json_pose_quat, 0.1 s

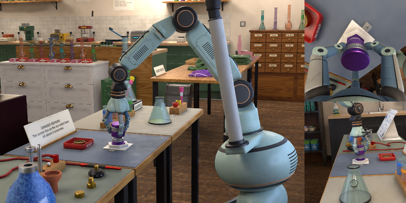R 389 264 71, 6 -4 -100, -94 -33 -4, 49, tips 0 -33 145, 29 17 146, -26 16 145. Base. Camera -682 1743 539, 51 -84 -18, -86 -52 -1
{"arm": {"position": [0.389, 0.264, 0.071], "rotation": [0.000, -0.815, 0.579, -0.038], "gripper": 0.049, "thumb": [0.000, -0.033, 0.145], "index": [0.029, 0.017, 0.146], "middle": [-0.026, 0.016, 0.145]}, "base": [0.000, 0.000, 0.000]}

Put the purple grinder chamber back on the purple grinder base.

{"arm": {"position": [0.389, 0.265, 0.068], "rotation": [-0.001, -0.815, 0.579, -0.043], "gripper": 0.034, "thumb": [0.000, -0.001, 0.130], "index": [-0.010, -0.008, 0.120], "middle": [0.012, -0.006, 0.119]}}
